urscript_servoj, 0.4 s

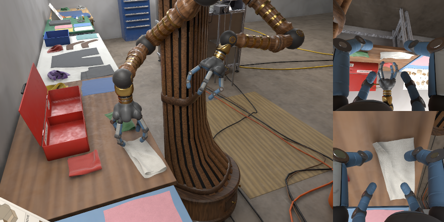R joints 15 -54 67 120 48 -91 -68, -141 -583 932, 0 0 -100, 100 1 0, 101, tips 0 -61 179, 60 0 178, 0 60 178, -59 0 179. L joints -1 54 -111 132 40 -67 -28, 70 -250 1050, -30 -49 -82, 91 13 -40, 100, tips 0 60 179, 60 0 179, 0 -60 179, -60 0 179. Torso joints 532. Base. Camera 443 -1317 1599, -41 76 -51, 89 45 -3
servoj([0.2621, -0.9412, 1.1697, 2.0973, 0.8413, -1.5894, -1.1910]) # right
rq_move(123) # right
set_thumb([0.000, -0.061, 0.179]) # right
set_index([0.060, 0.000, 0.178]) # right
set_middle([0.000, 0.060, 0.178]) # right
set_ring([-0.059, 0.000, 0.179]) # right
servoj([-0.0225, 0.9373, -1.9418, 2.3089, 0.6980, -1.1656, -0.4932]) # left
rq_move(125) # left
set_thumb([0.000, 0.060, 0.179]) # left
set_index([0.060, 0.000, 0.179]) # left
set_middle([0.000, -0.060, 0.179]) # left
set_ring([-0.060, 0.000, 0.179]) # left
set_torso([0.532])
set_base([0.000, 0.000, 0.0000])

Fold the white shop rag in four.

servoj([0.2547, -0.9961, 1.1699, 2.0742, 0.8854, -1.5441, -1.0932]) # right
rq_move(140) # right
set_thumb([0.000, -0.053, 0.179]) # right
set_index([0.055, 0.000, 0.178]) # right
set_middle([0.000, 0.055, 0.178]) # right
set_ring([-0.053, 0.000, 0.179]) # right
rq_move(124) # left
set_base([0.000, 0.000, 0.0001])
